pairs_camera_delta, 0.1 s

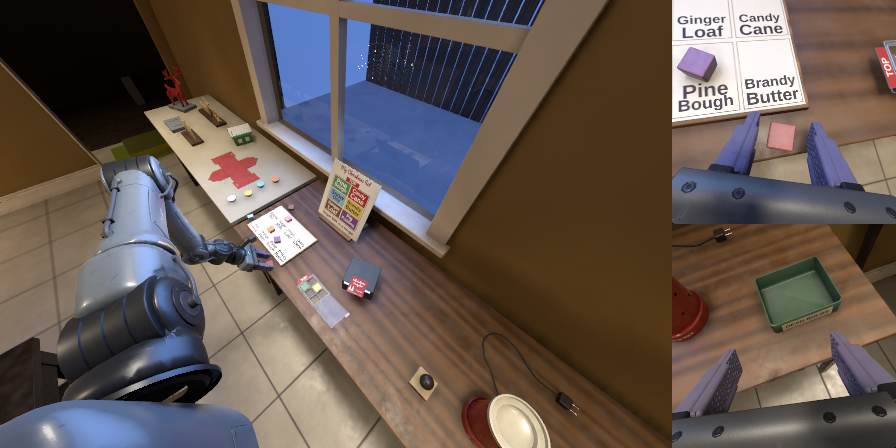R 387 686 344, 61 18 77, 50 67 -55, 94. L -276 155 916, 59 29 75, 40 70 -59, 50. Base. Head 59 51. Camera 838, 0 -64 -77

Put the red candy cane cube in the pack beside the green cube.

R: position x=+0 y=+0 z=+0 | L: position x=+2 y=+0 z=+4 rotation rx=+0.1 ry=-0.1 rz=+0.2 | base forward=+0 left=+0 turn_left=+0.0
